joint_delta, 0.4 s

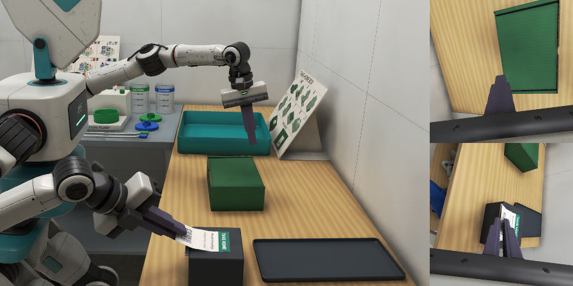R joints 134 115 -116 125 -81 63 -85, 420 -382 100, 66 40 -64, 71 -4 71, 7. L joints 115 -3 -111 38 -66 86 -52, 637 38 156, 23 0 -97, -97 0 -23, 0. Torso joints 238. Camera 431 -1148 564, 7 94 -33, 100 -7 3

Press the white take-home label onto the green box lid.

R500500500500500500500493 L500500500499500500500500
